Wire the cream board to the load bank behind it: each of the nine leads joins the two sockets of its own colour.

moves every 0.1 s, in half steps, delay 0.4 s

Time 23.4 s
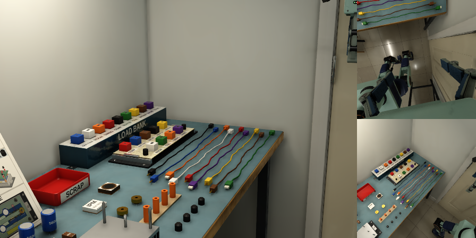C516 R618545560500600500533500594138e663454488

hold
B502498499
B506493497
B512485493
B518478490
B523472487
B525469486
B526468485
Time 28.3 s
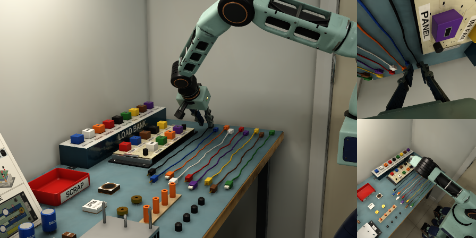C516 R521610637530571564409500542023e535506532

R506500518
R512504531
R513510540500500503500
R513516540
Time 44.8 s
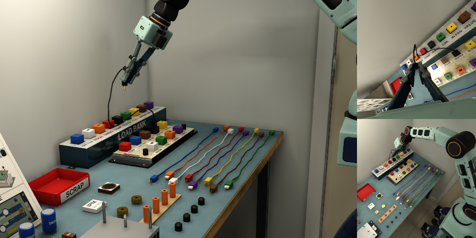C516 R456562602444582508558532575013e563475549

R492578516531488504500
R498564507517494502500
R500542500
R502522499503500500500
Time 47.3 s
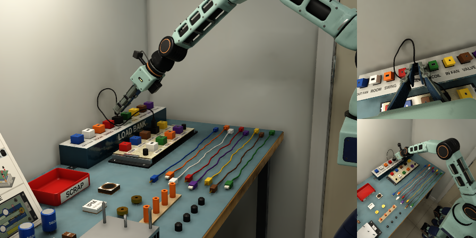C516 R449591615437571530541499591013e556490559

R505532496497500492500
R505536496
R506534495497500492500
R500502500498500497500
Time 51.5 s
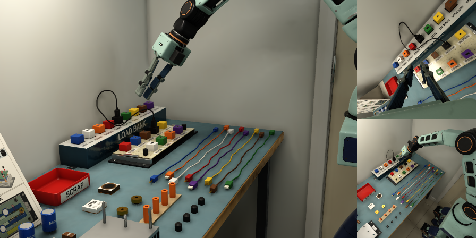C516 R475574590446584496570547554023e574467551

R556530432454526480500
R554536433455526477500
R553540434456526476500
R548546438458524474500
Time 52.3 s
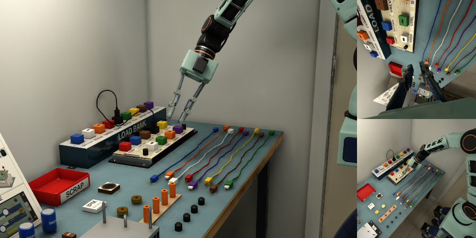C516 R501587559461580455592535483023e576468554

R518558471478512481500
R511544479486508488500
R504528489494504495500
R502512496
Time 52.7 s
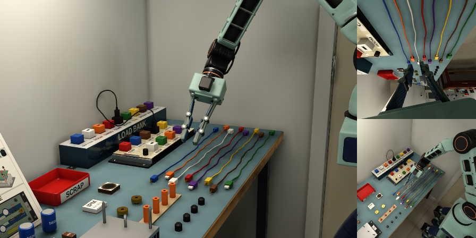C516 R508600549467573440592510462023e569477561

hold
hold
R500500500
hold
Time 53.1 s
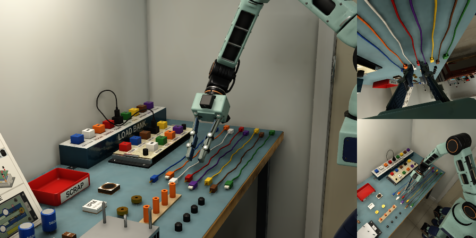C516 R510608545469570435590500457023e566483564

hold
R497502492
R493502480500500497500
R488506469
R485512461
R485522461502500499500
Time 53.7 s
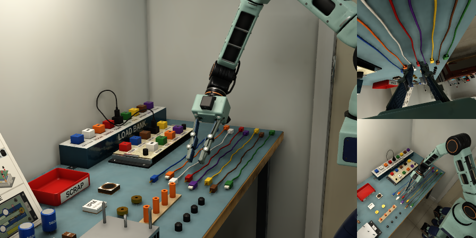C516 R509608544469570435590500457023e566483564

R486528465
R491526475
R495520486
R498512494
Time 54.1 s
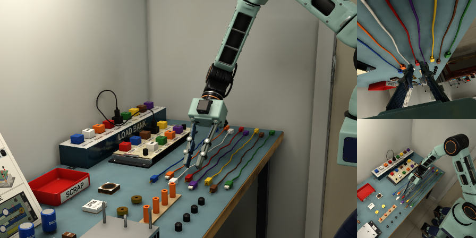C516 R506611536471571436590499457023e563484562

hold
R499506498500500500477
hold
hold
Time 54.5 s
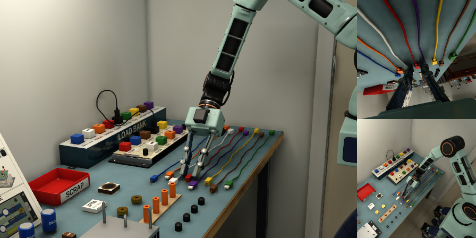C516 R505615533470571436590499457023e560486562

hold
hold
hold
R503504498
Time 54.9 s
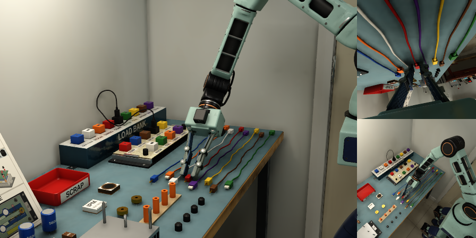C516 R505615533470570436590500457013e560487562

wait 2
R505484494503498500500
R508460491507496502500
R509430488514492512500
R512410486521486517500
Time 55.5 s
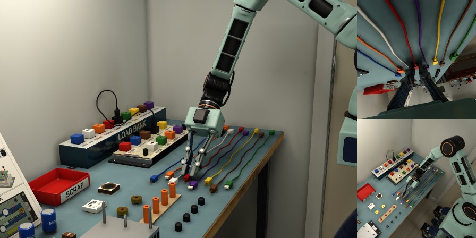C516 R505615533470570436590500457013e560487562

R513394485527482522500
R512386486531480524500
R510384490531480521500
R508384494531480521500
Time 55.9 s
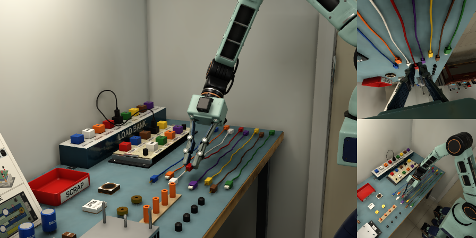C516 R507598530467575443593514465013e569473554

R504382502534478522500
R500382510534476522500
R491390527535476519500
R479396549536478518500
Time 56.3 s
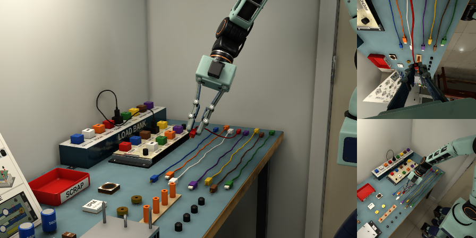C516 R509576528461581456592534482013e590454534

R461418568536478518500
R444442581538476516500
R427472586539476515500
R418496583541478514500
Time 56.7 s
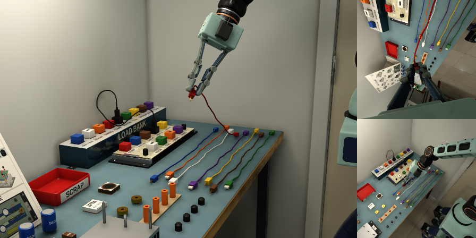C516 R507551534455585472587549510013e607448521

R412518575541478514500
R407534569543476513500
R408550563543478513500
R413562557543478510500
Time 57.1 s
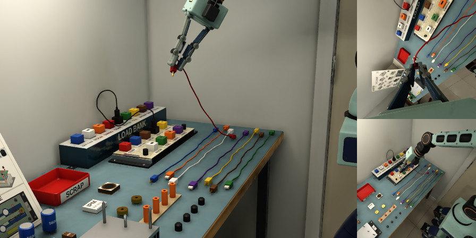C516 R493544552450586488577550540013e601450525

R425578547542478508500
R435592540543478507500
R450604531543480507500
R463612521544482504500
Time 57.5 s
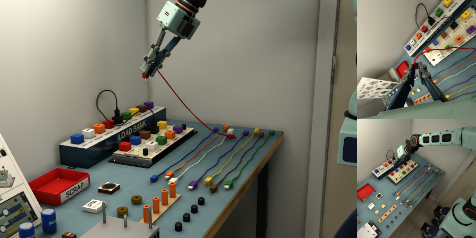C516 R471555568444582507562536570013e585456533

R477614513540484502500
R488608507536484500500
R495586504524490502500
R500568500514494499500
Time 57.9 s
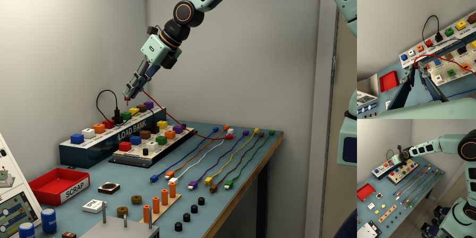C516 R461578574439575523549513586013e568465535

R502544499
R502524499503500500500
R503510500
hold
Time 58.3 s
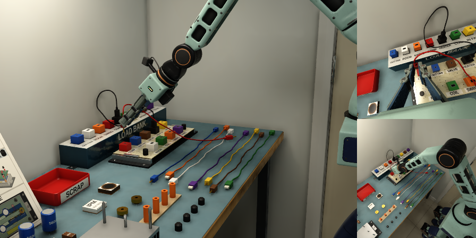C516 R459595575437571530542499591013e554476530

hold
R500500500
hold
hold
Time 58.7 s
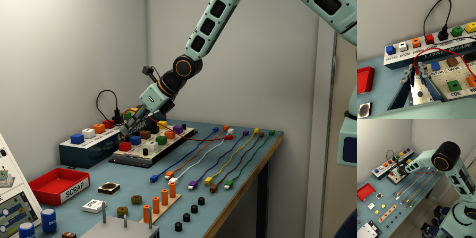C516 R460597575436571531542498591013e552478529

hold
R501504502499500498500
R501510502
R500512503497500500500
R500510503
R501508502
R502510499
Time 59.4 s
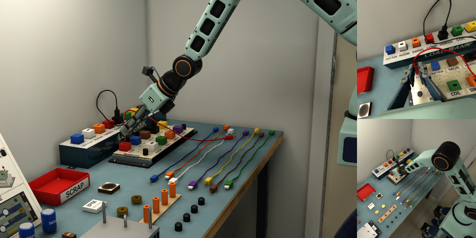C516 R460598575437571531542499591013e552478530

R502512499
R502512499499498498500
R502514499
R502516499499500496500
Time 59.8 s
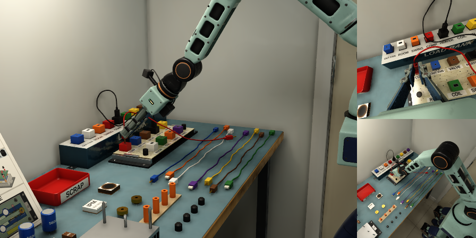C516 R460600576437571530543500590013e551479532

R503518498
R503518498
R503522498498500497500
R505526496496500495500
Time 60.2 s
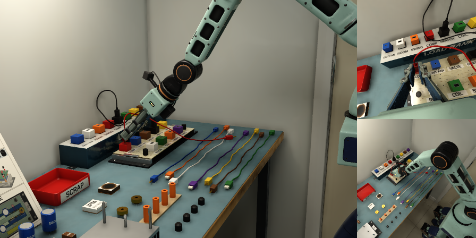C516 R460602576437572530542499591013e551480532

R505530496497500492500
R505530496
R508530497
R508536497497498492500
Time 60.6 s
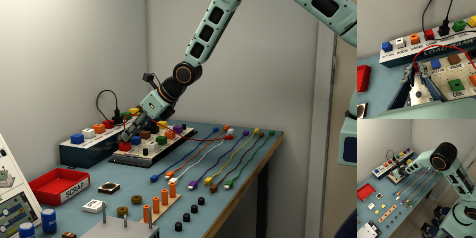C516 R460602576437572530542500591013e550481532

R508540497495500491500
R497504502500500500500
hold
hold
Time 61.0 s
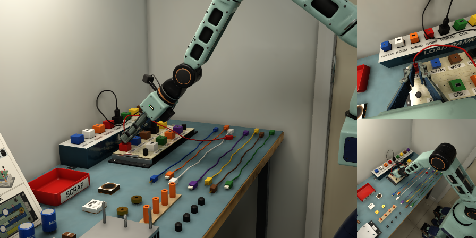C516 R460603576437572530542500591013e549482533

hold
hold
hold
R496500501501500502500
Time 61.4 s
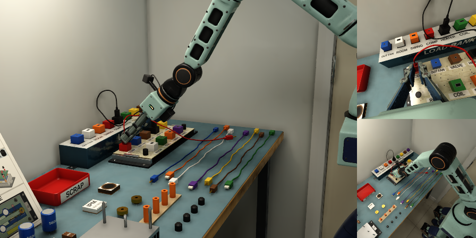C516 R460603576437572530542500591013e550482533

R494498502502500503500
R494496502
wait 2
R500500500500500500500
hold
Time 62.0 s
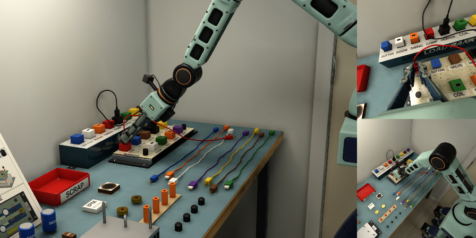C516 R460603576437572530542499591013e550481532

hold
hold
R500500500500500500510
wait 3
R503494498501500502500
R512474496
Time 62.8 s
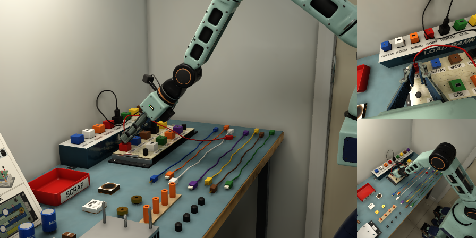C516 R460603575437571530542499591023e550481532

R522450493502498496500
R533424490505494481500
R541414494510490464500
R547418509512488453500
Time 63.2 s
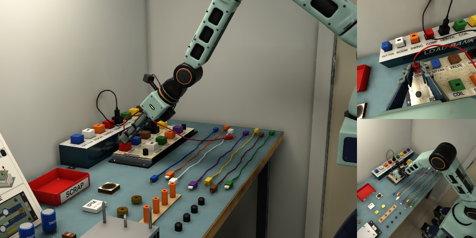C516 R461601575436571530542499591023e551479531

R556432530511486446500
R571460546510484444500
R579486553510482444500
R581502556507482444500
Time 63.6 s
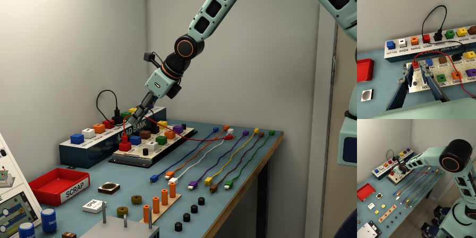C516 R469584574452582531534485593023e561468522

R584510557505482444500
R581516553501482446500
R579522553500482444500
R579532553497482444500
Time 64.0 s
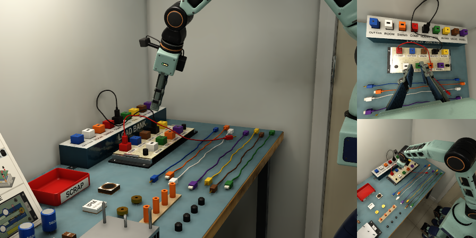C516 R486579585484593533511469594023e562468524

R573542550496482445500
R571552546494482446500
R564562541493482448500
R559572538491484449500
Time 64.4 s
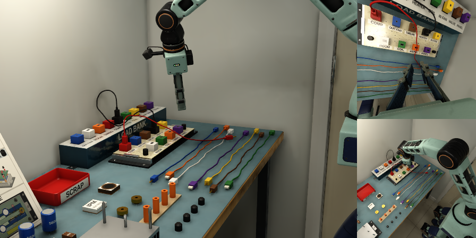C516 R503583597518593532485470594023e555476531

R548572529490488455500
R536566520493492465500
R524552515496494478500
R515532509497496490500
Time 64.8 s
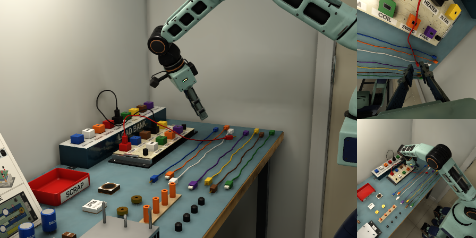C516 R518596606549581531463487592023e543493539

R506516505499498496500
hold
hold
hold
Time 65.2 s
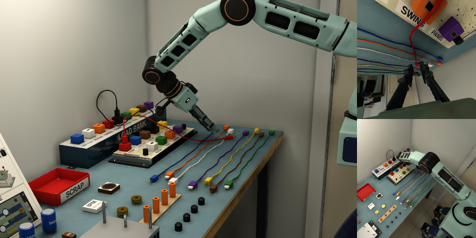C516 R524608609563572530458499591023e538508544

hold
hold
R510502503500502500500
R520502507500504500500
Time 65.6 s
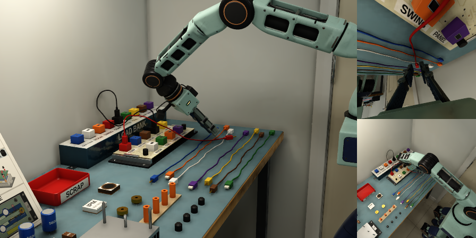C516 R524608609563571530458499591023e538509544

R533506513500504500500
R539510515500506500500
R542518516500508500500
R539526515500506500500
R527526509
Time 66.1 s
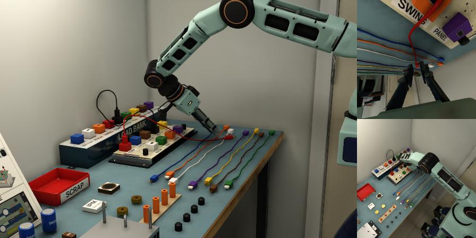C516 R527609610564571529459499591023e538508545

R515522506
R507514502
R506508501499502498477
R504508499499502498500
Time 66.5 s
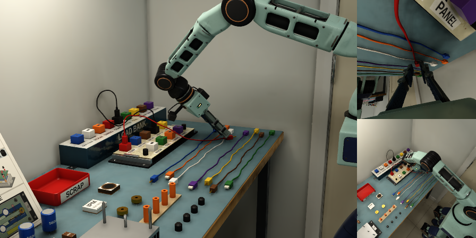C516 R536613614565571526463499593023e539508548

R506508498
hold
hold
hold
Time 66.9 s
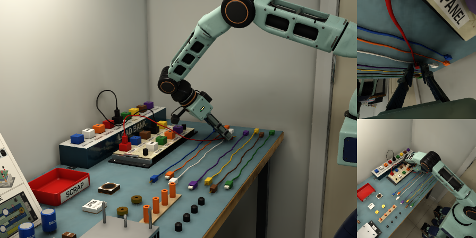C516 R536614614565571527463499593017e539509548

hold
hold
R502486493498502501500
R498460491500502507500
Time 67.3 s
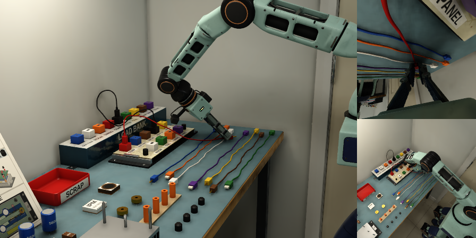C516 R536615615565571527463498593013e539509548

R482426493506504521500
R470402493509508531500
R456390491509510538500e553394467
R444390490510512543500e556404465
R430394488510514545500
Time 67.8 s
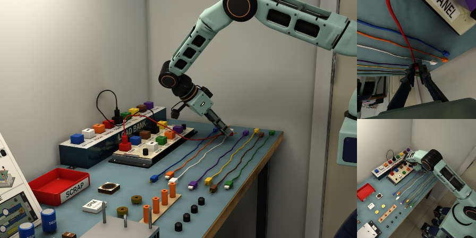C516 R535606614560575528465494593013e543499546

R422406487507514545500
R407418488507514545500
R396430486507514548500
R388444485505514549500
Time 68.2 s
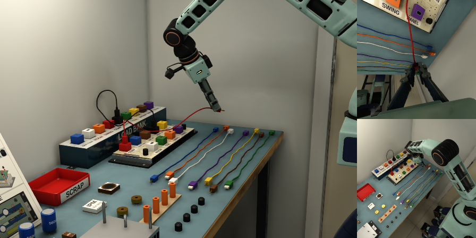C516 R521580611532590530481475595013e555478539

R383454486502514549500
R379468487501514550500
R373476486501514550500
R373488486499514551500
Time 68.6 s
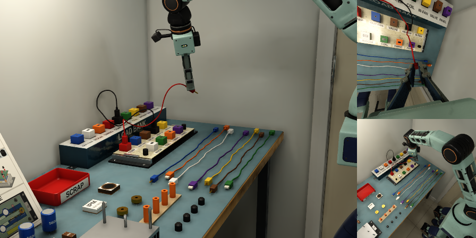C516 R501567608506595532499468595013e562470536

R375502485496514551500
R376524487495514552500
R386544489495512549500
R407570491494510548500
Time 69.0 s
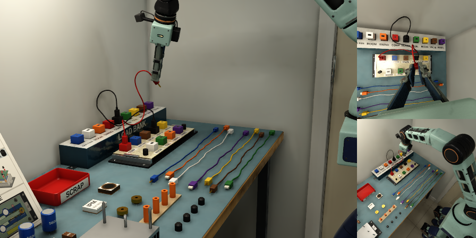C516 R474561605475591533521472594013e560471535

R437588493494508542500
R468584497495506529500
R486572498496502518500
R497548500
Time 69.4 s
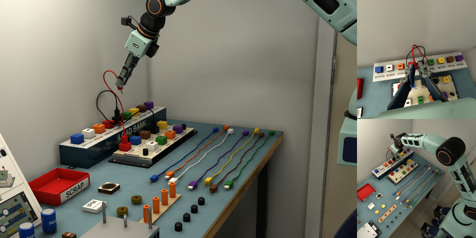C516 R449570603447578533538487592013e554478538

R500528500
R500512500500500500500
hold
hold
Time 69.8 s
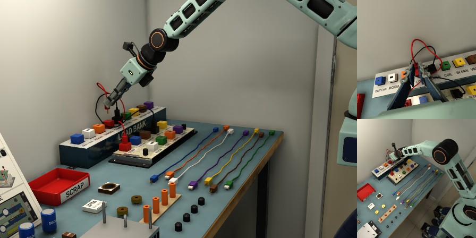C516 R444584602437570533542495591013e552485545

hold
hold
R500502500
R500508500
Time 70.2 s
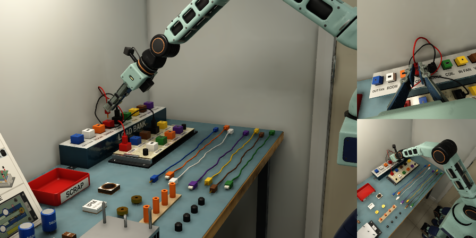C516 R444586602436570533542495591013e551485546

R500512500
R500510500
R502508499
R502510499
R500510500499500498500
R502512499
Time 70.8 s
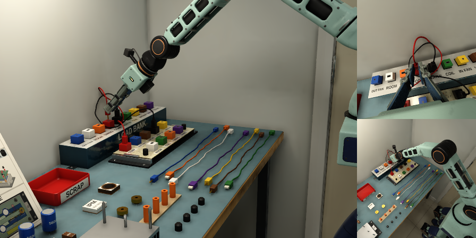C516 R444587602437570533542495591013e551486546

R502514499498500497500
R503518498
R503520498498500497500
R503518498498500497500
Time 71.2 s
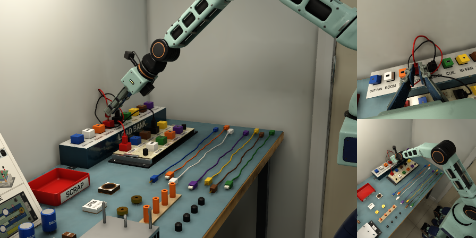C516 R444589602437570533542495591013e550487547

R503522498
R505526496498500494500
R505530496
R505534496497500492500
